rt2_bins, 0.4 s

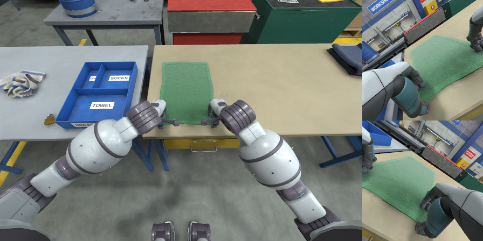R 558 -151 842, 6 0 -100, 100 1 6, 43, tips 22 27 153, 30 90 155, 6 90 154. L 552 93 842, 5 -1 -100, -100 -1 -5, 43, tips 22 -26 153, 30 -90 155, 6 -90 154. Base. Head 0 58. Camera 178 0 1439, 53 0 -85, 0 -100 0

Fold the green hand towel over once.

0 132 128 129 128 128 128 185 129 133 127 128 122 128 128 122 128 131 128 128 128 128 128 185 129 123 128 128 134 128 128 133 128 128 128 128 128 128
